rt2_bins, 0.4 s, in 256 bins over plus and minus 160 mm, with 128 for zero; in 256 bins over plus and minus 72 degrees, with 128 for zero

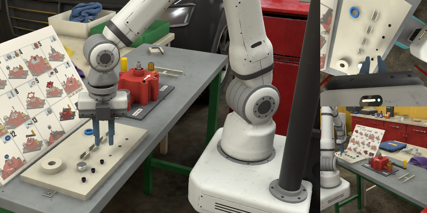R 359 274 57, 3 -1 -100, -86 -51 -2, 22. Camera -94 989 558, 35 -83 -44, -92 -40 1

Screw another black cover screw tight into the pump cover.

0 126 139 115 127 128 134 205
